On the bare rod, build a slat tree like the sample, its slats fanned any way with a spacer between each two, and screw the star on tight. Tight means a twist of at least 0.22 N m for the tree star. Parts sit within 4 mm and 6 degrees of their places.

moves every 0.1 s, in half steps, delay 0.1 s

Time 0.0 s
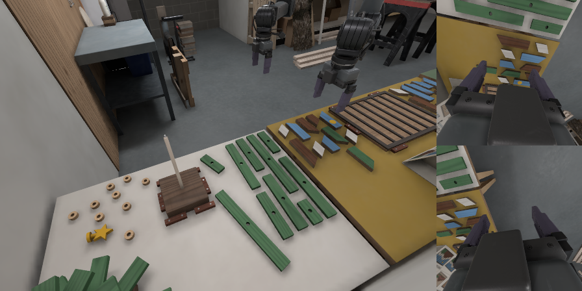C545 R544613488500600500462500592094e584564568 L588606396500600500462500592094e638567470

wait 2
Le508500494
hold
R501500504500498500460 L503500505500498500460e516500496
R502502517499494502460 L509502521500496500460e522500510
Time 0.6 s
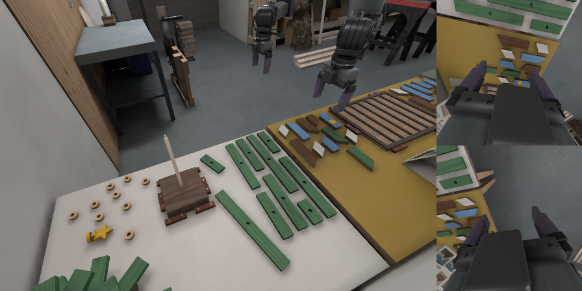C545 R544613488500600500462500592094e584564569 L588606396500600500461500592094e640567469

R505504535499486504460 L520508543499490502460e532502533
R512508557497476505500 L531514568499480504500
R516510573496470507460 L539514585499472504500e571498567
R520510580496468507500 L544516592497468503467e581490567
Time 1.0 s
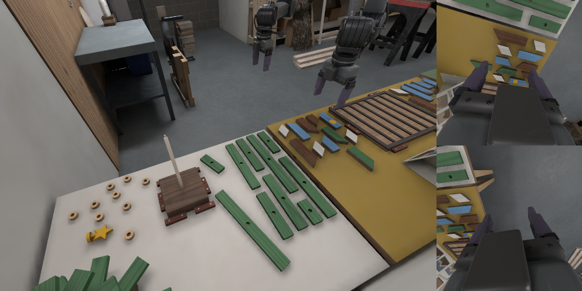C545 R545614497497600498449500586064e589567581 L593608407498600499451500587074e651567479

R521510576494466507500 L542516590497466503500
R526512575494466507500 L541514587497464503500
R530512574494468507500 L539514585497464503500
R533512571494468507500 L541514587497464503500
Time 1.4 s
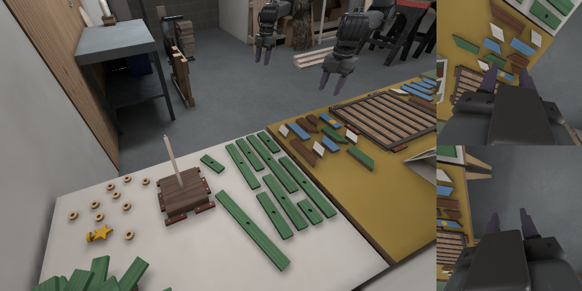C545 R550616514492599492429500570045e599568599 L602611427496600495430501571048e669562494

R538512566492466506500 L542514590497466503500
R545514564492466506500 L544514590497468503500
R552514560493466504500 L544516592498474501500
R559514551491466504500 L544516592499484502500
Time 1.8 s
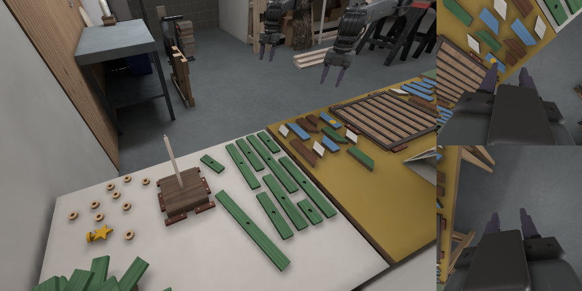C545 R560619529491598484413500550045e608563618 L612614447495600492414500551048e690550500

R566516540491468504500 L544514590499492502500
R570516533491468504500 L541514596e571444459
R569514520491470502500 L541514594
R561512510494474500500 L543514594
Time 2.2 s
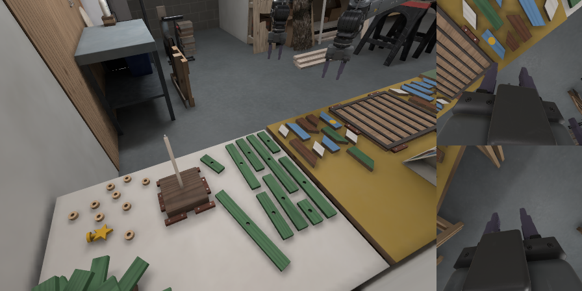C545 R575622537493597475404500526045e598554638 L622617468495599491411500546048e705537494

R550510507496480501500e453482527 L545514595
R532506502496488501500 L545514595
R516504500496494499500 L543516594e518472501
R510502501498496499500 L543516594e516492465
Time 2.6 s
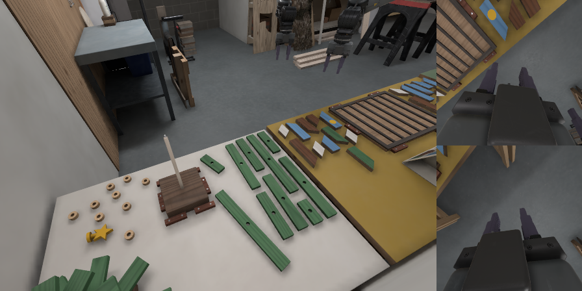C545 R584624538496596471401500514045e591551642 L631620489495599491411500546048e710529497

R502500499 L541514586e506506454
L534512573e498514460
L526510557e495514472
L517506538e496506491
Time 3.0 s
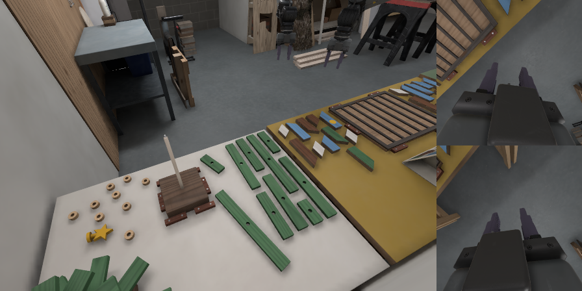C545 R584624538496595471401500512045e591551643 L640623507495599491411500546048e711531489

L511502522
L504502509
hold
hold
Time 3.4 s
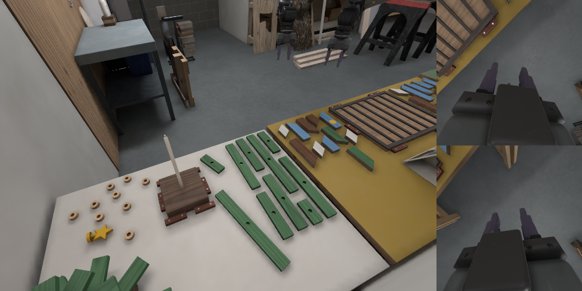C545 R584624538496595470401500513045e591551642 L642624511495599491411500546048e711531489

hold
B501500500
B504499502
B509498506
B515497510
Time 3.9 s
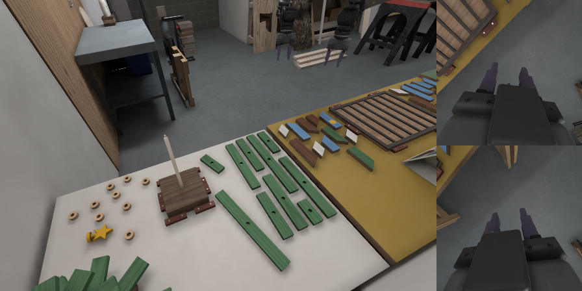C545 R584624538496595470401500512045e588551642 L641624511495599491411500546048e709531489

B521496513
B526496516
B531495519
B536494522
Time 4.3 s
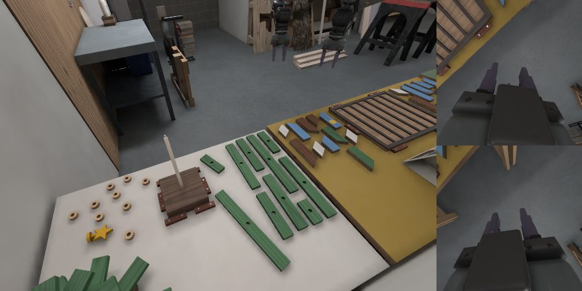C545 R574624534498595470400500508045e572551637 L632624509496599491409500542048e701531491

R498500499 B541493524
B545492527
B550492530
B553492533
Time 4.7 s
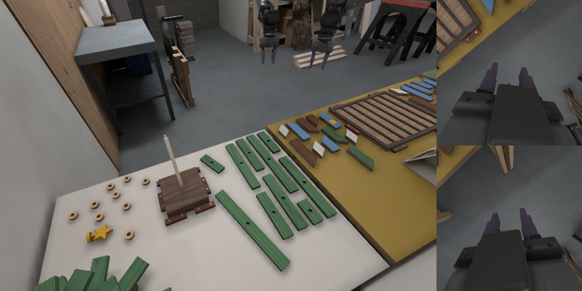C545 R556624525500595470400500500045e545551627 L616624505496599491406500535048e685531492

B557491535
B560490537
B563490538
B566490540
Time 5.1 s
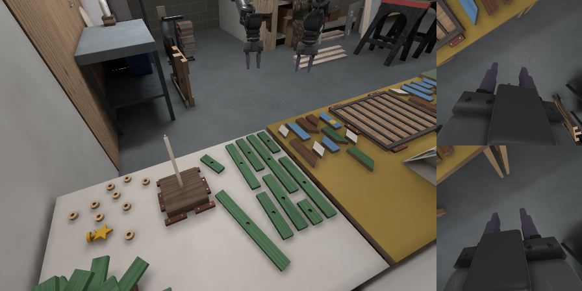C545 R532624511503595470401500489045e510551611 L595624497497599490403500524048e664531492

B568490541
B570490542
B571489543
B571489544
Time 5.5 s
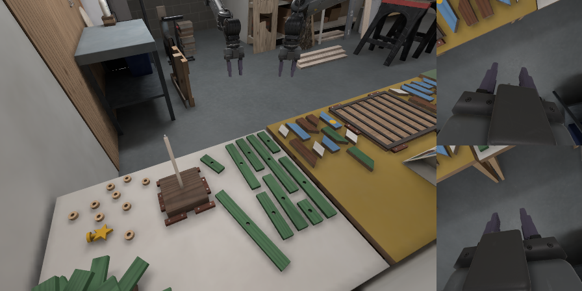C545 R507624490507595471403500476045e471551586 L570624485499599490401500512048e639531489

B571489544
B572490544
B572490543
B571489543
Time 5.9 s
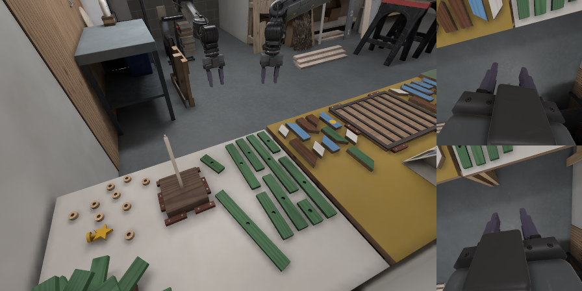C545 R484624466511595472407500463045e435551556 L547624469500599490400500498048e615531482

B569489542
B567490541
B565490540
B562490538
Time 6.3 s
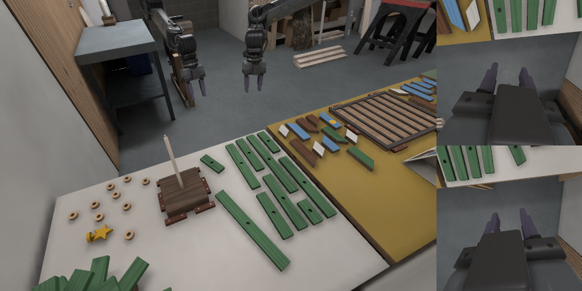C545 R464624440514595474412500452045e405551524 L527624451501599490401500485048e593531473

B560491536
B557491534
B553492532
B548492530
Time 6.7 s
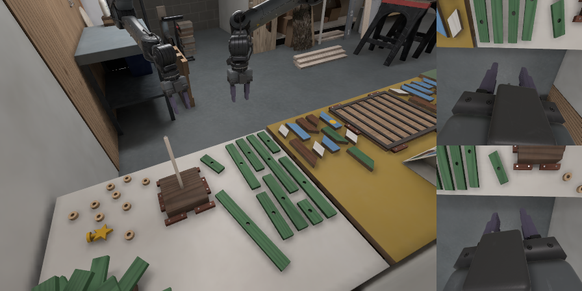C545 R451624415517595476418500442045e383551493 L512624434502599490403500474048e575531463

B544493527
B540493524
B535494522
B530495519
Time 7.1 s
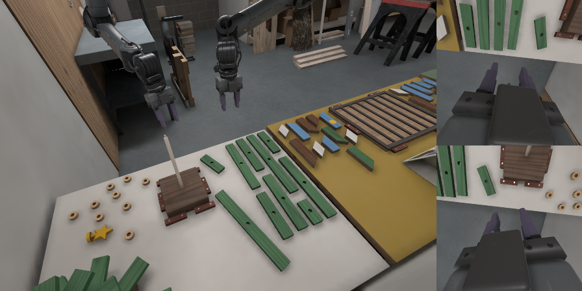C545 R443624397519595477423500436045e370551470 L502624420503599490406500467048e564531455

B525496515
B520496512
B514497509
B508498505
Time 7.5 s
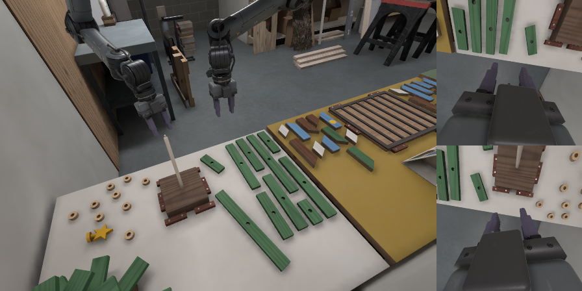C545 R439624386520595478426500432045e363551458 L497624412504599490407500462048e558531451

hold
hold
hold
hold
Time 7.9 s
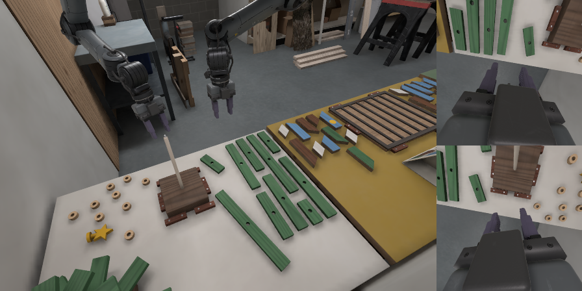C545 R439624386520595478427500432045e363551457 L497624412504599491408500462048e557531450

hold
L511510497498500499500e520510480
L525522490496500499500e543518456
L546536481491500495500e561522434
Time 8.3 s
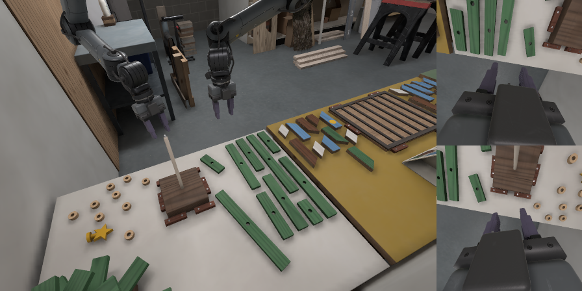C545 R438624385520595478427500432045e363551457 L499626411504599489408500462048e562533446

L562550477487500494500e561512435
L571560473485500494500
L575560474481500493500
L573560474479500492500
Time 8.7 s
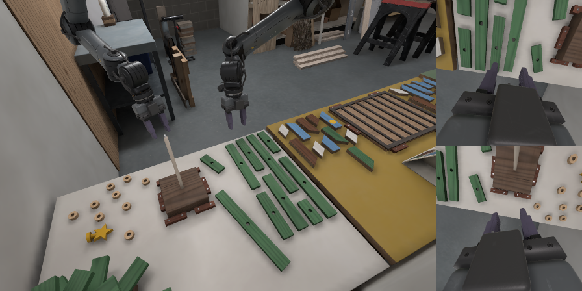C545 R439624385520595478427500432045e363551457 L514639405509597477408500462048e572534435

L573560474479500492500
L573560474481500493500
L575558474482500491500
L573558474482500491500e496518482
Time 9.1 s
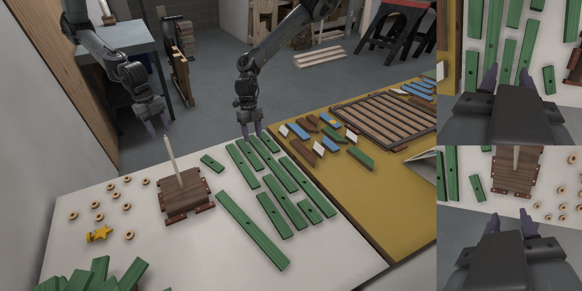C545 R439624385520595478427500432045e363551457 L531652399515591463408500462048e573536432

L568556477485500494500e493520480
L557548480489500495500e491516485
L545538485493500496500e492514490
L530526489496500499500
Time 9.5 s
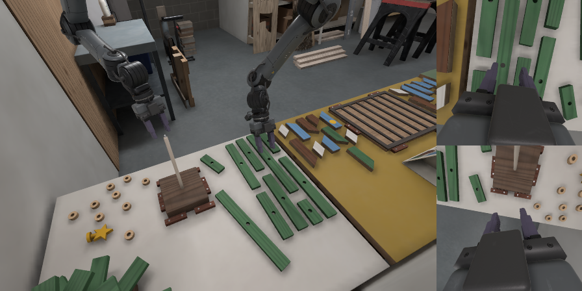C545 R439624385520595478427500432045e363551457 L543663395519587454408500462048e571540428

L520514493
L511506497
hold
hold
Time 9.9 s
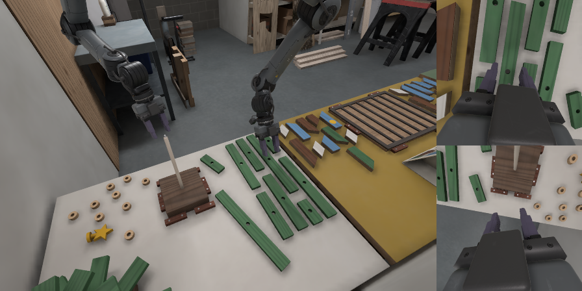C545 R439624385520595478427500432045e363551457 L546665394519587454408500462048e572541427

L498500499
hold
L500504500496500499500
L501512498493500496500
L499518498487500494500
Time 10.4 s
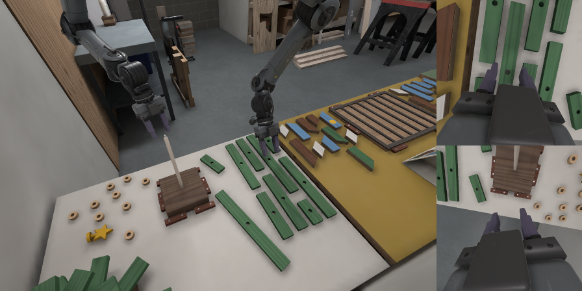C545 R439624385520595478427500432045e363551457 L546666393520585452408500462048e569542428

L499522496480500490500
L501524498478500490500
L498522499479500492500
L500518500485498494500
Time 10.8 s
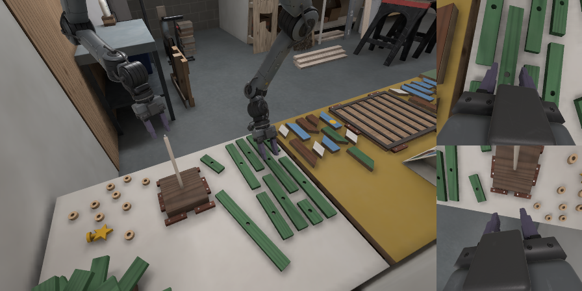C545 R438624385520596478427500432045e363551457 L546671393525575439408500462048e555550430

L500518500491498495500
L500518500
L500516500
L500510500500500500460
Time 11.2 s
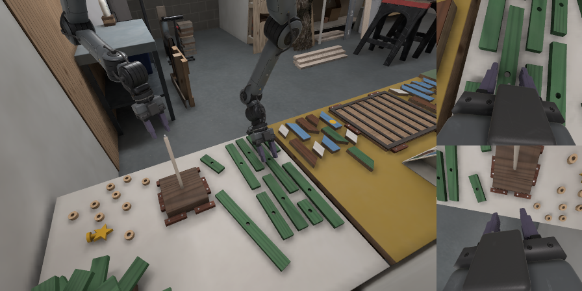C545 R438624385520595478427500432045e363551457 L546675393527572436408500461048e547554429

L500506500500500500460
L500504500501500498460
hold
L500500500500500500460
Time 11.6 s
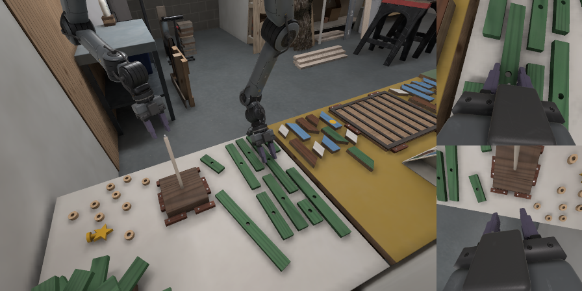C545 R439624385520595478427500432045e363551457 L546676393527572436408500461040e545555428

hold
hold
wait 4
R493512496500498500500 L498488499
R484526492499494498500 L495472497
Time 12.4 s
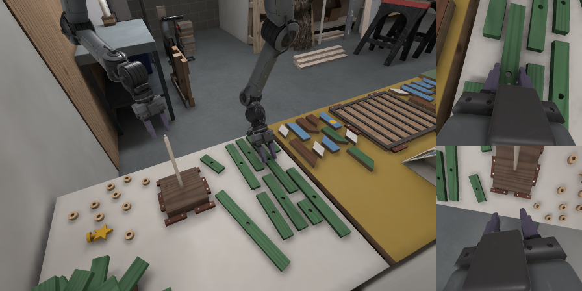C545 R438625385520595478427500432045e363551457 L546675393527572436408500461039e547554429

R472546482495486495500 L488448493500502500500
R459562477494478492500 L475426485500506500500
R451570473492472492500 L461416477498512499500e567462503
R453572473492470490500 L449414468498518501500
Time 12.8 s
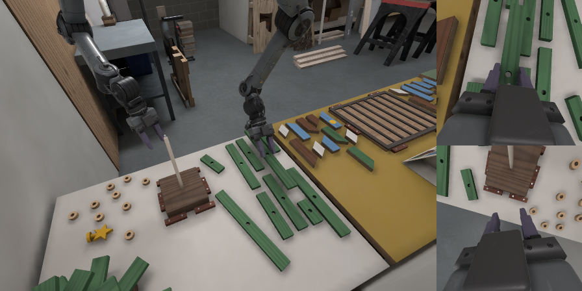C545 R430638380528593478438500421045e360550454 L540660390524572435406500466039e560546432

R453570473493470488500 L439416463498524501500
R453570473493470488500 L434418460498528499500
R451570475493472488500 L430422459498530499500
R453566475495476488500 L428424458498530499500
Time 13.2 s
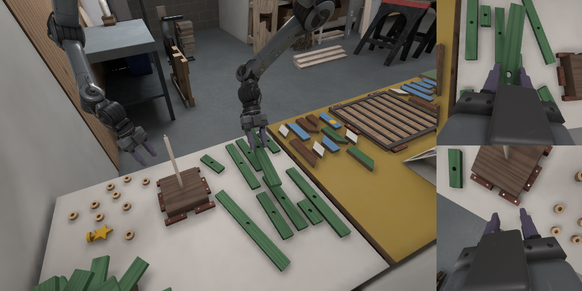C545 R419653374542589480458500409045e357552444 L526642382510572432401500485039e571541428

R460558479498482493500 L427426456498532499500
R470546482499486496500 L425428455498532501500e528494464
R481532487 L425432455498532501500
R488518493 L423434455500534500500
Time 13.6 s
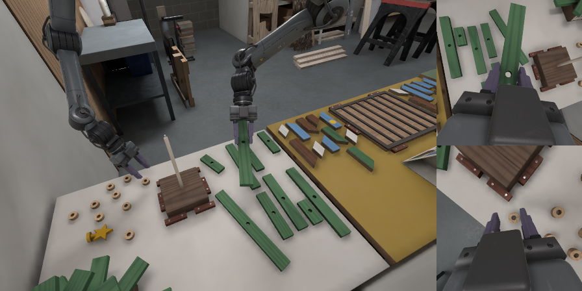C545 R412664370547587484468500405045e359554435 L510626372494572431400500509039e577539422

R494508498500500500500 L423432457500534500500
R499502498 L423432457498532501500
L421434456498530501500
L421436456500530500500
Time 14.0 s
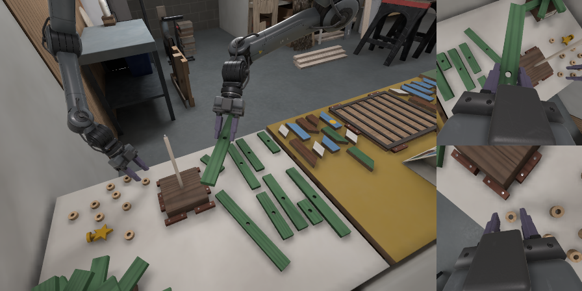C545 R412665370548587484468500405045e359555434 L492611362477572434406500534039e579540415

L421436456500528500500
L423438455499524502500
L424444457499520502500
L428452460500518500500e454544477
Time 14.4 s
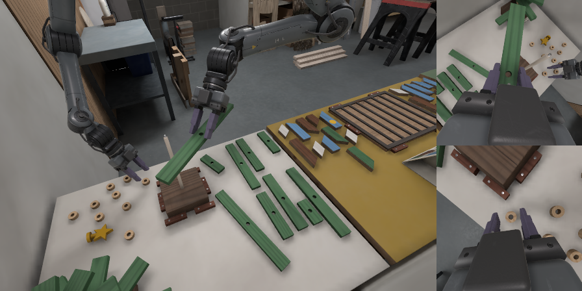C545 R412665370547587484468500405045e359555434 L475598353465572440414500551039e573547410

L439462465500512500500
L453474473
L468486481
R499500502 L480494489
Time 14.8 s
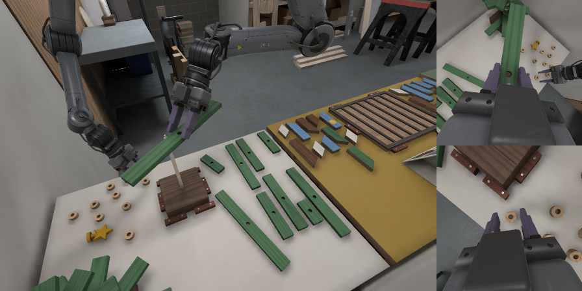C545 R411665370547587484468500405045e359555434 L464592347461572442417500555039e562555409

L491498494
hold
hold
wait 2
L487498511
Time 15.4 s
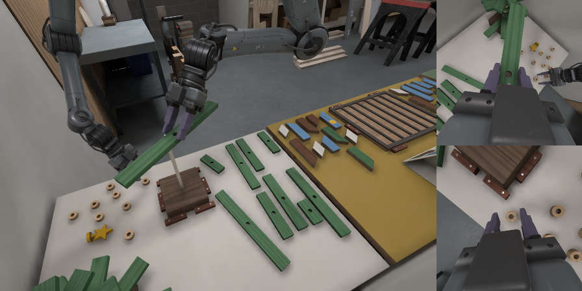C545 R411665370547587484468500405045e359555434 L463592346462572442417500555039e561556409

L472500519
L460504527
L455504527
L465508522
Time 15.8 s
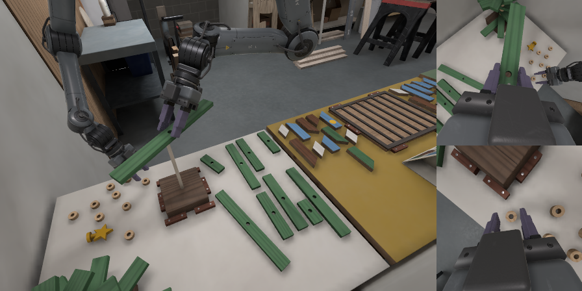C545 R411665370547587484468500405045e359555434 L456592350461572442417500555039e551559415

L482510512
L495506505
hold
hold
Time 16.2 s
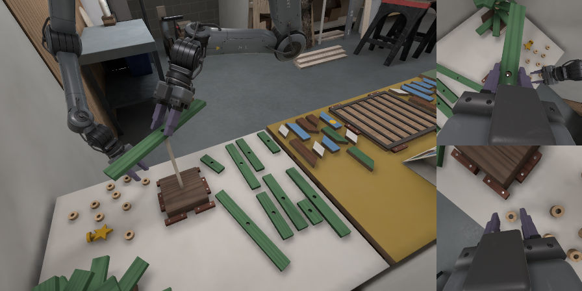C545 R411665370547587484468500405045e359555434 L453594353462572442417500555039e549559416

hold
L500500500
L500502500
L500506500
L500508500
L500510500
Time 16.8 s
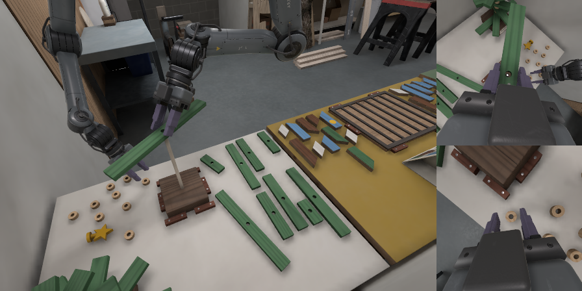C545 R411665370547587484468500405045e359555434 L453595353462572442417500555039e550559416

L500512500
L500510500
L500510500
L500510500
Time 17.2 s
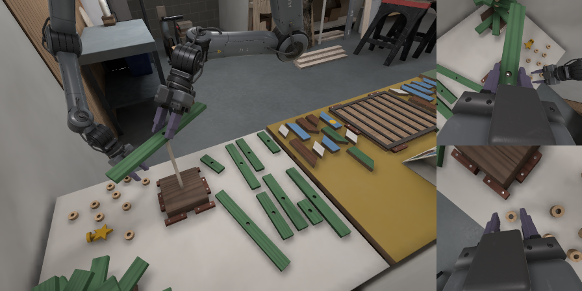C545 R411665370547587484468500405045e359555434 L453597353462572442417500555039e551559415

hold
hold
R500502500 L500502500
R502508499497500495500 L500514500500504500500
